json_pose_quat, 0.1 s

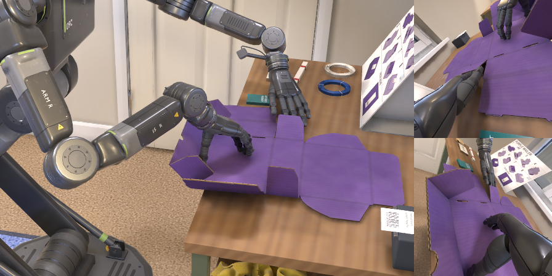R 459 -17 775, 6 1 -100, 68 74 5, 96, tips 15 -11 123, 21 106 124, 4 108 124, -12 107 122, -28 103 103. L 560 257 745, -1 -15 -99, -51 85 -13, 27, tips 55 -104 74, 26 -141 100, 4 -150 107, -18 -145 98, -40 -123 85. Base. Camera 705 -1428 1662, -17 85 -50, 98 21 2
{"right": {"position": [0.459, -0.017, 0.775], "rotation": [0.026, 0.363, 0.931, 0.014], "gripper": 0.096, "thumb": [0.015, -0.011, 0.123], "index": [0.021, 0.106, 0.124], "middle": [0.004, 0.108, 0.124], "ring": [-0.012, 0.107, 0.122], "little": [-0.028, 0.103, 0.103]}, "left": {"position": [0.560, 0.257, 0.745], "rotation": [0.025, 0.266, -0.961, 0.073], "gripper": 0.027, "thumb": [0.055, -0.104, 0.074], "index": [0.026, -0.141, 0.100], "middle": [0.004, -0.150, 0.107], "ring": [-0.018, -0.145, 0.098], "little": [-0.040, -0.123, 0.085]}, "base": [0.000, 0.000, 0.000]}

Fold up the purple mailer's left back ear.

{"right": {"position": [0.458, -0.019, 0.764], "rotation": [-0.006, 0.361, 0.933, 0.001], "gripper": 0.087, "thumb": [0.015, -0.008, 0.123], "middle": [0.005, 0.103, 0.126], "ring": [-0.013, 0.108, 0.121], "little": [-0.028, 0.105, 0.102]}, "left": {"position": [0.559, 0.251, 0.759], "gripper": 0.028, "index": [0.027, -0.144, 0.095], "middle": [0.004, -0.153, 0.102], "ring": [-0.018, -0.145, 0.097]}}
